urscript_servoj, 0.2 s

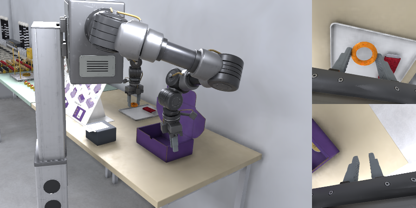R joints 75 17 -117 124 -72 -39 19, 358 -138 142, 18 4 -98, -6 -100 -5, 24. L joints 67 65 -122 66 -36 10 29, 379 652 51, 0 0 -100, 94 35 1, 56. Torso joints 916. Base. Camera -88 -1226 716, 29 90 -32, 95 -29 6
servoj([1.3175, 0.2988, -2.0426, 2.1691, -1.2506, -0.6856, 0.3388]) # right
rq_move(200) # right
servoj([1.1640, 1.1422, -2.1340, 1.1450, -0.6315, 0.1739, 0.4993]) # left
rq_move(125) # left
set_torso([0.916])
set_base([0.000, 0.000, 0.0000])

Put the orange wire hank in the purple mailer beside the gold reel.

servoj([1.3178, 0.2991, -2.0416, 2.1666, -1.2495, -0.6833, 0.3357]) # right
servoj([1.2216, 1.1799, -2.1277, 1.1996, -0.6897, 0.1535, 0.4869]) # left
rq_move(132) # left
